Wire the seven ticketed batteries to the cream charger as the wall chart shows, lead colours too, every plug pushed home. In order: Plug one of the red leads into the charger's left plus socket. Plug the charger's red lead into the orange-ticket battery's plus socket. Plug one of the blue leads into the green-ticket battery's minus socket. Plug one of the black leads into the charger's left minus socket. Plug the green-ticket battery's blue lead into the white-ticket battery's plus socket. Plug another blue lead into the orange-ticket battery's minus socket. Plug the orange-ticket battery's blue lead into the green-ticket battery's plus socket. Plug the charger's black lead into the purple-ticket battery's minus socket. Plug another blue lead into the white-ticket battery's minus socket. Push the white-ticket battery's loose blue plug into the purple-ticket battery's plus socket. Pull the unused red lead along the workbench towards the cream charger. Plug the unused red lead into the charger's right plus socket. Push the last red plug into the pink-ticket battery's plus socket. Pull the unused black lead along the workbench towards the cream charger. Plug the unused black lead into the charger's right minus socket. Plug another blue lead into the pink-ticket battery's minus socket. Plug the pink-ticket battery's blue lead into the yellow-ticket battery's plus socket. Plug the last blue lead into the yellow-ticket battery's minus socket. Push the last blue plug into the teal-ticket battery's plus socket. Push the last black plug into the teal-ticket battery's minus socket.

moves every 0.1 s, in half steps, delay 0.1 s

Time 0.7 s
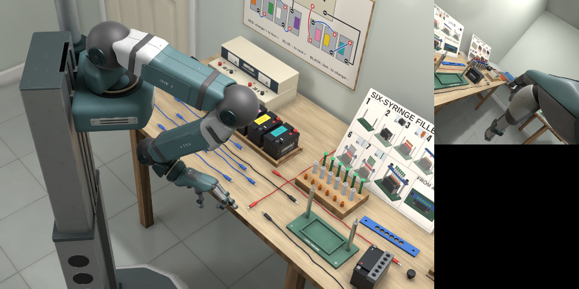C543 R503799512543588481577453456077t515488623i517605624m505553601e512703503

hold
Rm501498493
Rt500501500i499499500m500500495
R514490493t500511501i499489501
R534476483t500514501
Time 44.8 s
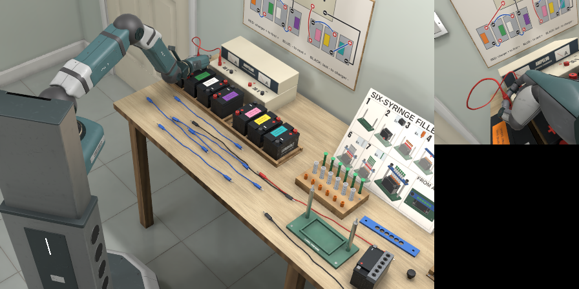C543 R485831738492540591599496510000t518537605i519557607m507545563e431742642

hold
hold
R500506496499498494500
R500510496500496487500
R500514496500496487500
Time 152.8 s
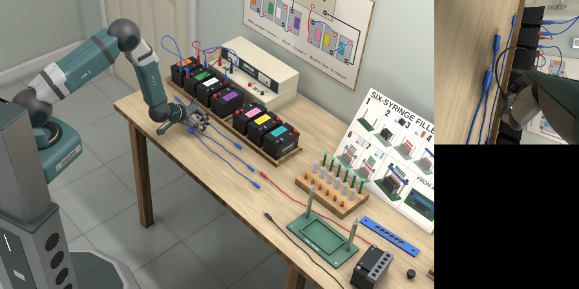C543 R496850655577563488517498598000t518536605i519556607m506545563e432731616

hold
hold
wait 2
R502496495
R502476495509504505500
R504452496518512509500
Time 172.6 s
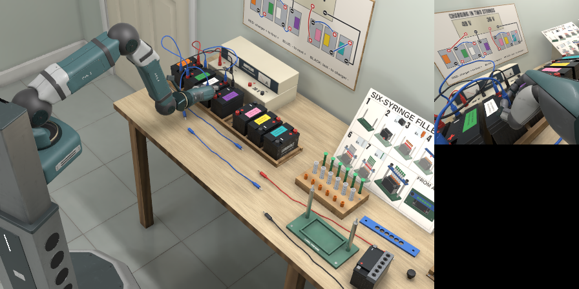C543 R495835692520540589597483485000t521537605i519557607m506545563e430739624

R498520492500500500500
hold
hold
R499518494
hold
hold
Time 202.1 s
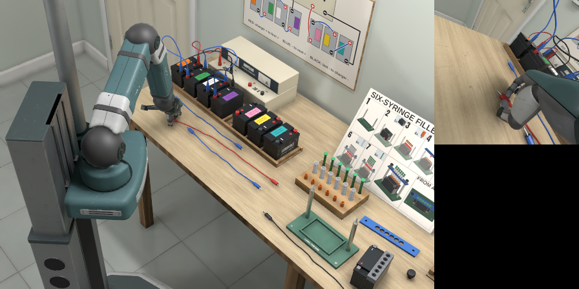C543 R463861670501600503529497596001t520536606i519557607m506545562e447727603

Rt500497501i500503500
Rt500495501i500505500
Rt499493500i499508500m500499505
Rt499495499i499506500m500498507
Ri499503500m500499508
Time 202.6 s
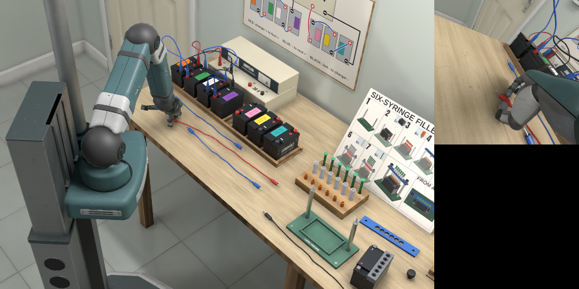C543 R463861670501600503529497596008t519530607i519563607m506545563e447727603

Rt499500500m500499507
Ri499500500m500500505
hold
hold
R505498497m500500501
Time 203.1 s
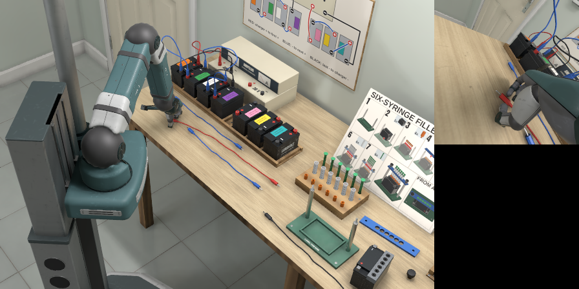C543 R463861670501600503529497596011t518528606i517566607m506543573e447727603

R505486497
R503472496
R502466495
R503470496
R504482496
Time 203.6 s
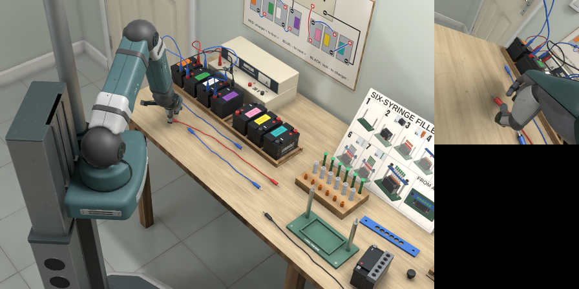C543 R463855670501600503529497596011t518528607i517566607m506543574e447723601

hold
hold
hold
R523500480499502498500
R545498460499506498500
R564494440499510498500
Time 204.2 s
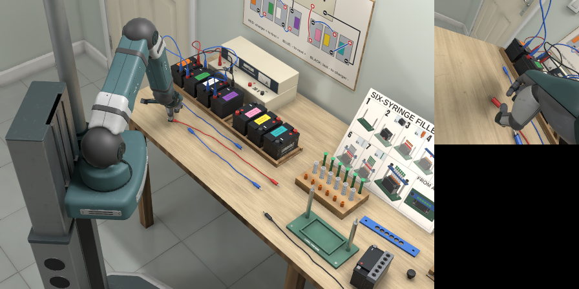C543 R465853669502600503529497596011t518528607i517566607m506543574e447721599

R581492424500514496500
R591492417500516496500
R596492415498518496500
R597494412498518496500
R599492411497518495500
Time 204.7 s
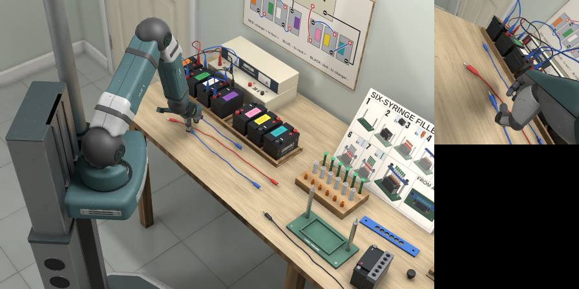C543 R485851651506600501543496590011t518528607i517566607m506543574e458716592

R598492409496518496500
R600494408496518496500
R602494407498520496500
R602492407498520496500
R601492406497518495500
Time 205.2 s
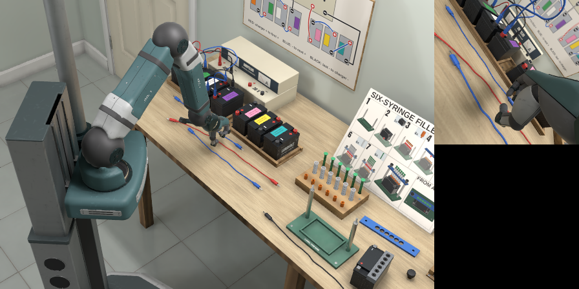C543 R509849629510600497558497581011t518528607i517566607m506543574e471713580

R600492404496518496500
R601492401496520497500
R601492401496518497500
R599492402496518497500
R596496401496516497500
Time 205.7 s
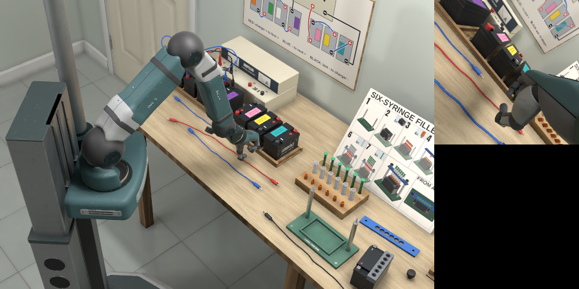C543 R534846608512599492572497569011t518528607i517566607m506543574e481713568

R591506404496514497500
R580520414498512496500
R551534441
R522540467
R507528479
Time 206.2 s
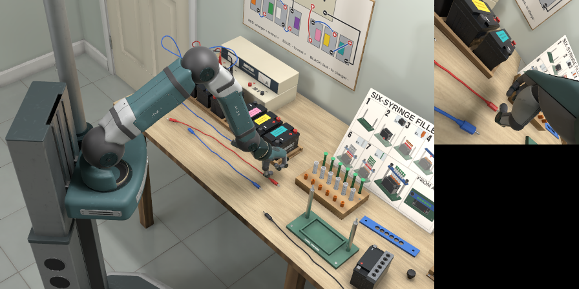C543 R554850591513598487581497559011t518528607i517566607m506543574e491718559

hold
hold
hold
R503520483502498499500
R500538482t500503499i500498499m500500499
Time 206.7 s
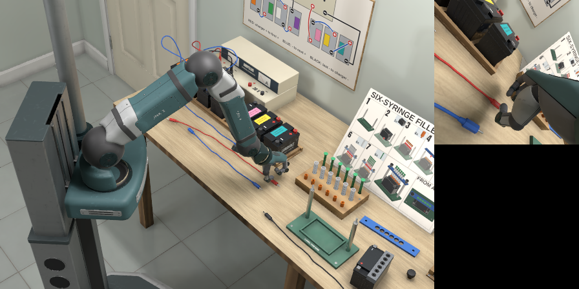C543 R555853590513598487581497559011t518528607i517566607m506543574e492721559

R502542481500498500500t500501500i500500501m500500501
R505534482t500502499i500498499m500500499
R505518484t500503500i501496500m500500501
R504506485t500504500
Ri500496501
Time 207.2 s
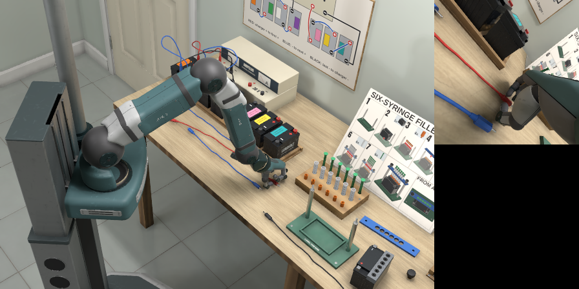C543 R554861590514598486580497560008t517531605i518564607m506543574e496728561

Ri500496501
R505506482t500502501i500496501
Rt500502501i500496501
Rt500497501i500496501
Rt500499500i500499500m500500499
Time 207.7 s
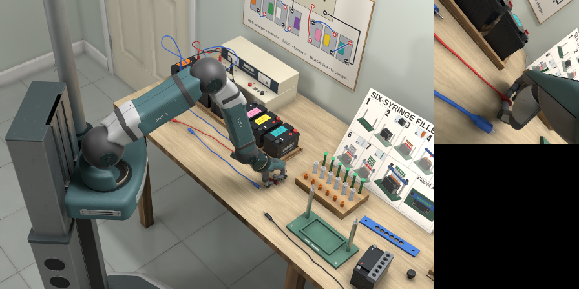C543 R554861590514598487580497560002t517534606i518559607m506543574e495727561

Rt501502498i501498498m500500497
Rt501505498i501497498
Rm500500497
Rt500505499i500496499m500500497
Rm500500497
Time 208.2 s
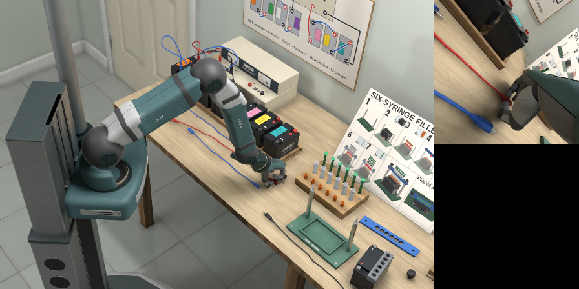C543 R554861590514598487580497560001t518535605i519558606m507543571e496728561

Rm500500497
Ri501495499m500500497
R505504482500496500500
R505504482492486493500t501504498m500500497
R503504483485474487500
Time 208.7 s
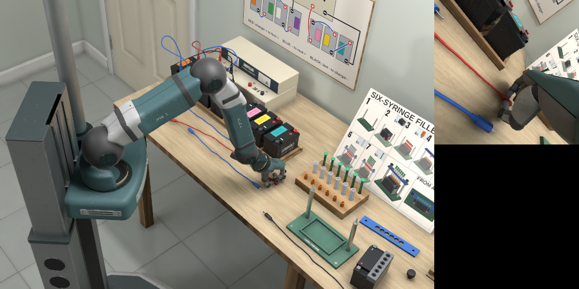C543 R554861590515598486580496560000t517535606i519557607m507543567e495728561

R503504483477464480500
R503504483472456471500m500501498
R503506483472456465500
R503506483472458462500
R503506483476464461500
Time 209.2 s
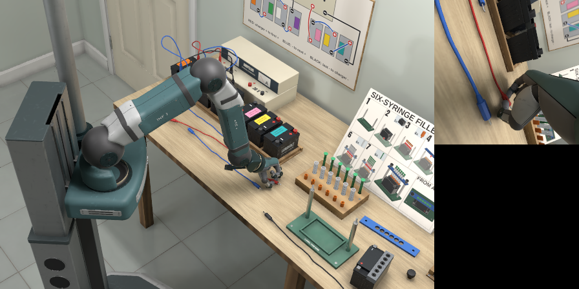C543 R555860590543587476555496584000t518535605i519557607m507544564e495729563

R503506483481470461500
R503506483484478468500
R505506482489484474500
R505506482495492485500t500505499i501494498m500501499
hold
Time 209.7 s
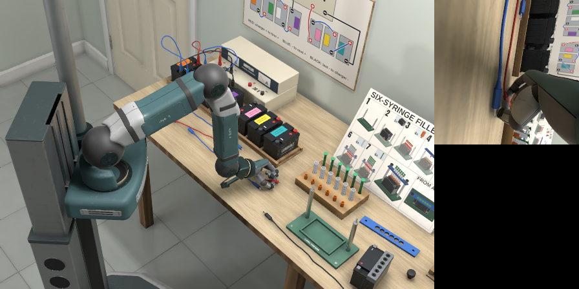C543 R555859590574563476532498595001t518535605i519557607m507544563e497736565

hold
hold
hold
Rt501506498i501492496m500500501
R505502484t501512494i502487492m500499502
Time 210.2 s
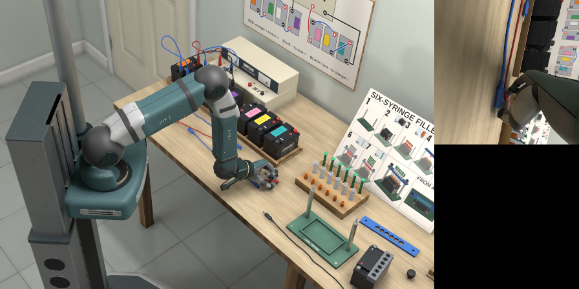C543 R555859590575562477532497595001t518535606i519558608m507545562e498737566

R505478484t502516491i503484489m500499501
R505446484i503483489
R505410482t502513494i501487492m500501499
R505386482t502508497i501491495m500501498
R504376480t502507497
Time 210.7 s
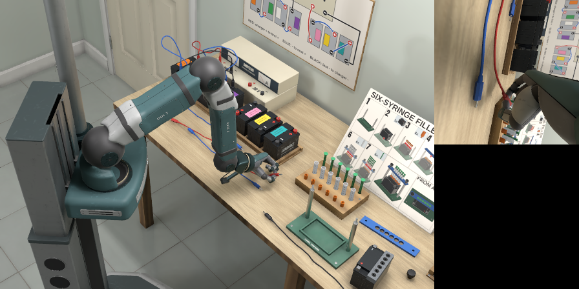C543 R555848590575562477531498595000t517536605i519557607m507545564e493726563

R503376479501500502500t502509496i502490494
R502376477t502511494i502488492
R502374477t502513493i502486491m500500501
R504374476t501515492i503485490
R504374476t502516491i504484489
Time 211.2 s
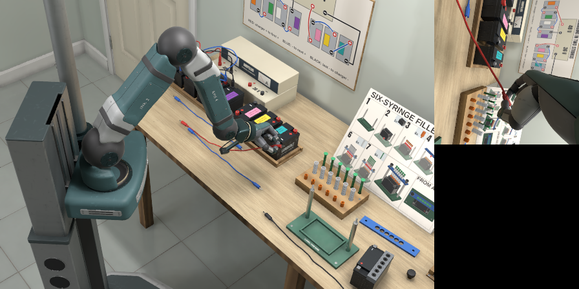C543 R554813589575562476532498595000t518536606i519557608m507545562e473698553

R504374476
R504374476
R504374476
R505374475t501514493i503485491
R505376475503500501500t501513494i503487492
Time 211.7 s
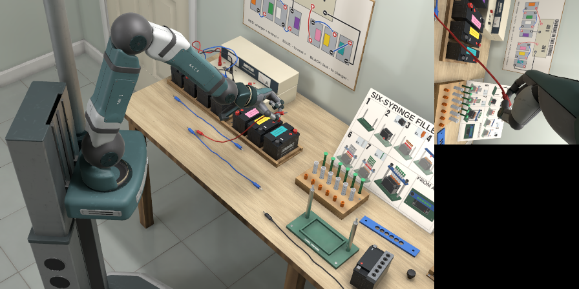C543 R553778588575562476532498595000t518536605i519556607m507545563e447683541

R505374475t501508496i502490494m500500499
R504374476t501506497i502492495
R497386479503500501500t501507497i502491495
R479446499513500505500t501508497
R463512520525502510500t501507497i501492495
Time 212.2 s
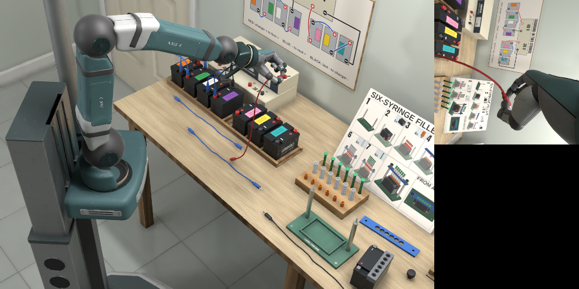C543 R551744588574562476533497594001t518535606i519556608m507545562e429680532

R461566528528502511500
R462596528525500510500t501509496i502491494m500500501
R464608527524500513500t501511495i502489493
R465610528524500513500t501513494i502488492
R464610531524500513500t502514493i501486491
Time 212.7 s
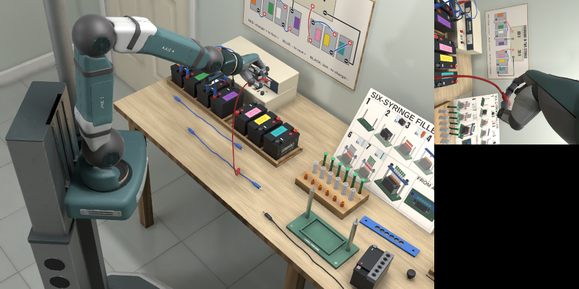C543 R538761600567573490536479591001t518535606i521556607m507545563e430680533

R462610532524500513500t503516492i500485490
R462608532524498513500t503516491i503484489
R464608531522498514500
R464608531523498515500
R464608536524500517500
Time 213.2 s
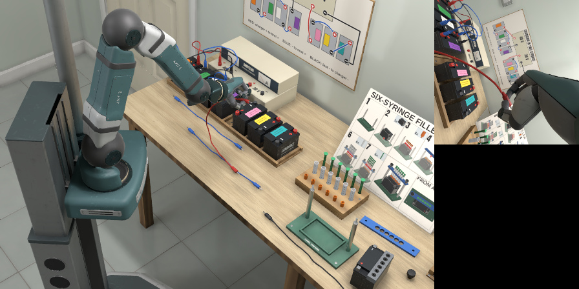C543 R526791612558581506540465585000t518536605i519556607m507545563e446684547

R466608539524500517500
R475604544527502518500
R500586563533508526500
R526564581540512532500
R551534591544518534500
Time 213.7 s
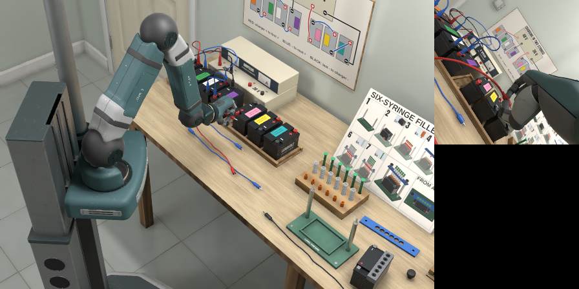C543 R517819628542587526551454573000t518536605i519556607m507545563e465701570

R572506592543520537500
R582492589543522537500
R584488588545522536500
R586490589545520536500
R586490589543520537500
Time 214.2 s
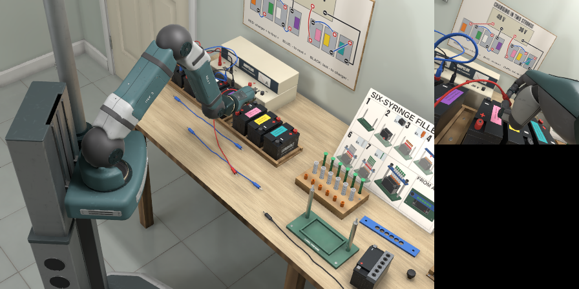C543 R532823657520582554579454541000t518536605i519556607m507545563e473716581

R582490589543518537500
R569490591543516537500
R530496592542512535500
R487504591537504533500
R460516587528498526500
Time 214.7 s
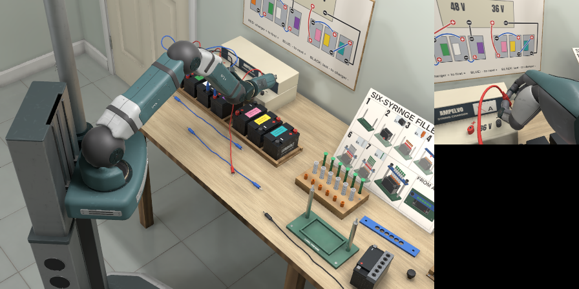C543 R546821687505559580596476512000t518536605i519556607m507545563e477734590

R455526576520496519500
R472536543512496510500
R492540511504498504500
R503524496t502514494i503485490
R505506493t502510496i503488492m500500499
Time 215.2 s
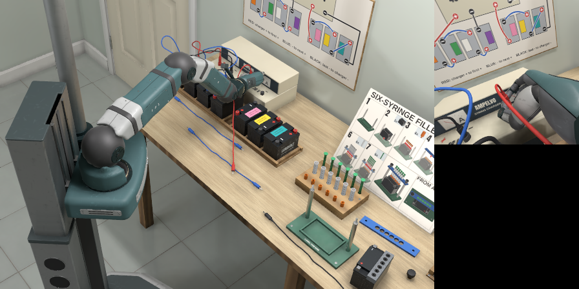C543 R536830705494546589599491511000t518536605i519556607m507545563e474749598

Rt501506499i502492495
Rt501506498
hold
hold
R505498491
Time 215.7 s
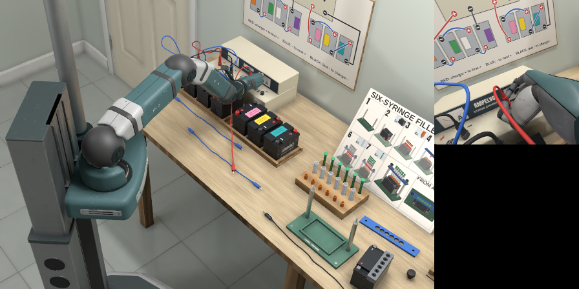C543 R536831705494546589599491511001t518535607i520556608m507545562e474750599

R505496488
hold
R505500491
hold
hold
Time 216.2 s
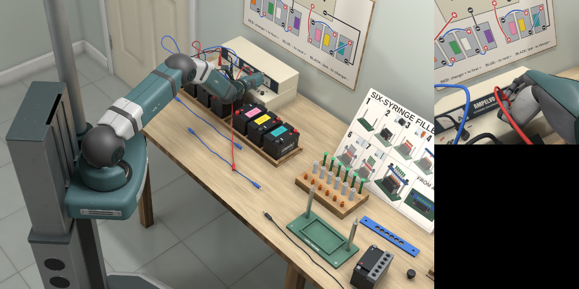C543 R536830705494546589599490511001t518535607i520556608m507545562e474749598

hold
hold
R506504495502502508500
R506508495503504516500
R504508496504504518500
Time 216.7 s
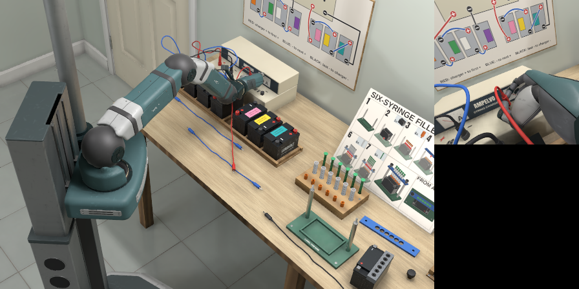C543 R536831705494546589599493510001t518535607i520556608m507545562e474750598

R505508497503504516500
R506506495503502510500t502508497m500500501
R507506492
R506506490
R506506490
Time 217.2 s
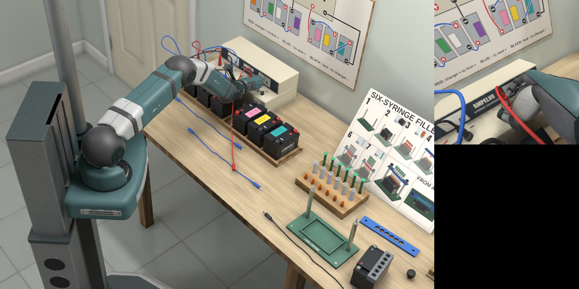C543 R536833706492543590600504507001t518535607i520556608m507545563e474751599

R505506491
R505506491
hold
Rt501509496i500491495
R505504493t502511495i501490494
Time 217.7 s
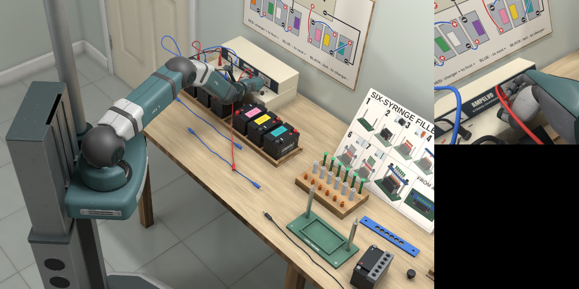C543 R536834706492543590600504507001t519535607i520556607m507545563e474753599

Rt502513493i502488492
Rt502514492i503487491
Rt502515492i502485490
Rt502517491i504484489
Rt502516491
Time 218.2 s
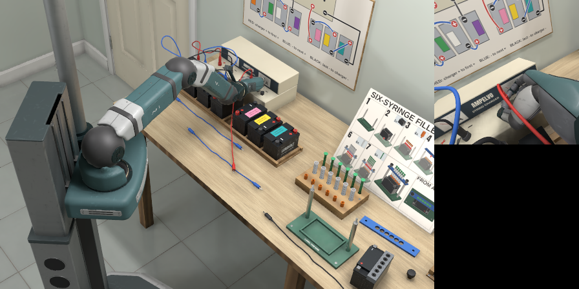C543 R536834706492543590600503507000t519536606i519557607m507545563e474753599

hold
R502506490499496489500
R500510491499492476500
R500516491500492478500
R502520490500496487500
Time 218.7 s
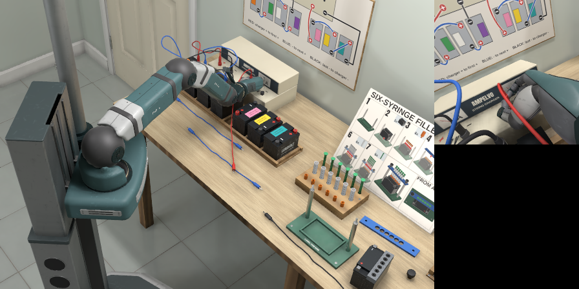C543 R536834706494543590599494510000t519536605i519557607m507545563e474754599

R502520490502496490500
R502522490502498490500
R502528490499498494500
R502532490498498496500t500515493
R502530490
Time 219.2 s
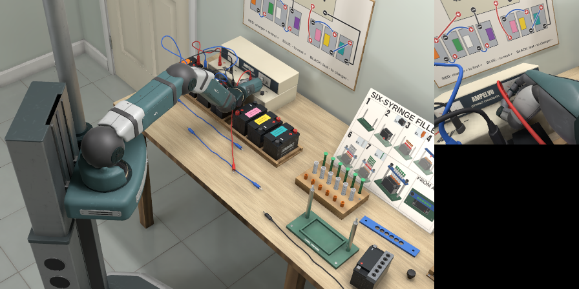C543 R536837706496543590598483512000t521537605i519557607m507545563e474759600

Rt499515492i504484491
hold
hold
R502512490t499508496i502491495
R504500494500500500500t499500500i500499500
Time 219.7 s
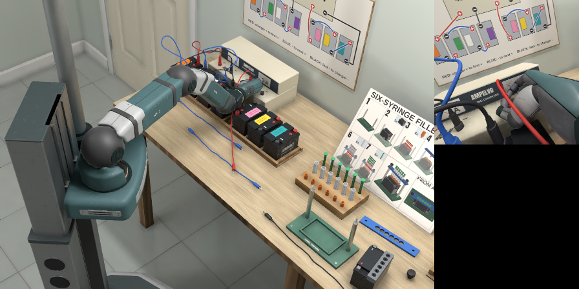C543 R536837706497543590598482512000t522537605i518557607m507545563e474761600

R504498494t500498501i500502500
Rt500496501i499504500
Rt499494500i499507499m500499503
R505498488t497492501i499507500m500499506
R507488470500502500500t497495501
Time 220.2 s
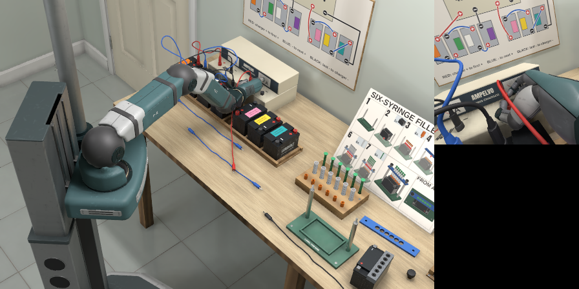C543 R536837706497543590597481512007t521532606i518563607m507545564e474760600

R514476446497504499500i500501501m500500506
R533466426488506499500m500500505
R551464410479508499500t499500500m500499505
R554464397478508500500
R549464387476508501500
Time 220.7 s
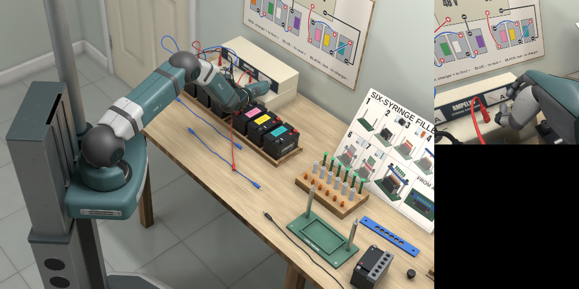C543 R543830689503552585598482508012t518528607i518565608m507544573e477745595

R537466381476508501500
R525470378477508503500
R510484375478506504500
R493498374478504504500
R476516380478502504500
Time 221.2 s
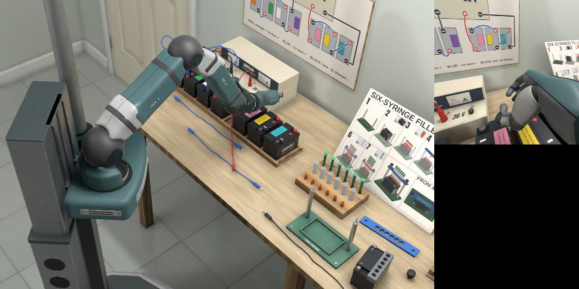C543 R548823659508569572599484504011t518528607i518565608m507543574e479723581

R462530387479500503500
R455540391480498505500
R451544392480498505500
R450546393481498507500
R450546395481498507500
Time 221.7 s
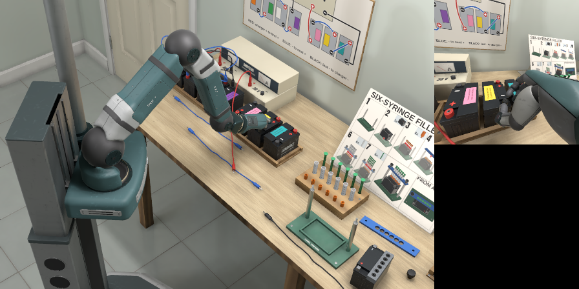C543 R536833631506581558599489506011t518528607i518565608m507543574e478713572

R452546394481498507500
R452548394482500509500
R457554403486500507500
R467560416487500506500
R484560445
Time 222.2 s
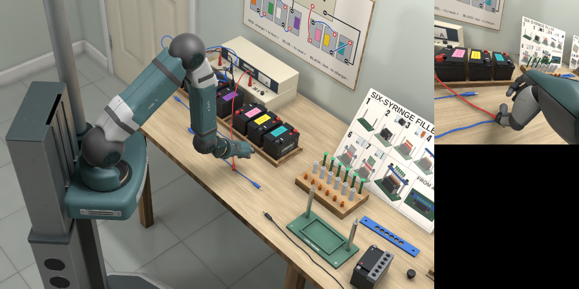C543 R521846606501590544600495507011t518528607i518565608m507543574e482714568

R499550471
R506530481
hold
hold
hold
